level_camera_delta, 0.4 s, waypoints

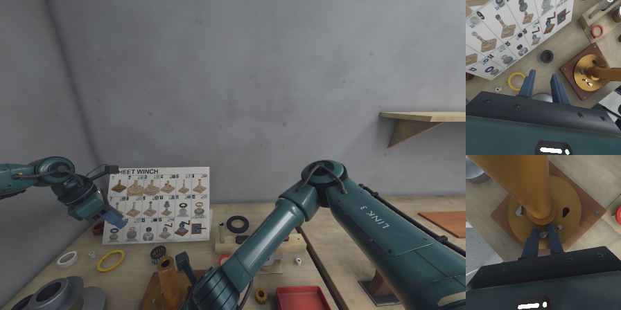R -117 481 221, -43 86 27, 53 0 85, 20. L -339 338 371, 31 91 29, 70 -1 -72, 31. Base. Head -18 19. Camera 543, 0 33 94, 100 0 0

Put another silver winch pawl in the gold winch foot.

R500500500500500500515 L500500500 B500500500
